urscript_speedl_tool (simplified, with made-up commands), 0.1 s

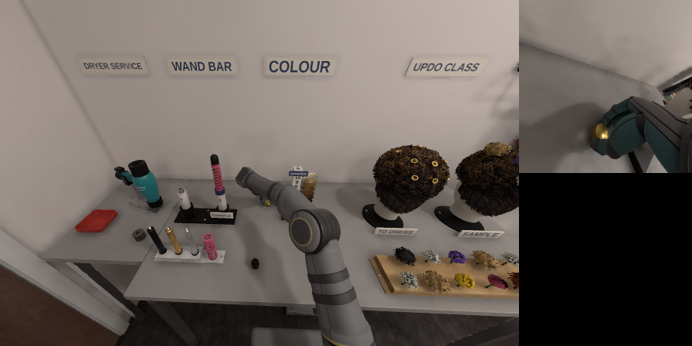R 37 561 565, 0 100 0, 86 0 50, 21, tips 13 23 104, 18 56 105, 3 57 104. Base. Camera 577, 0 58 82, 100 0 0

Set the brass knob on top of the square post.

speedl(in_tool([-0.001, 0.003, -0.011, 0.00, 0.00, 0.00]), a=5)
rq_move(238)
set_thumb([0.000, 0.000, 0.000])
set_index([0.000, 0.000, 0.000])
set_middle([0.000, 0.000, 0.000])
set_base([0.000, 0.000, 0.00])
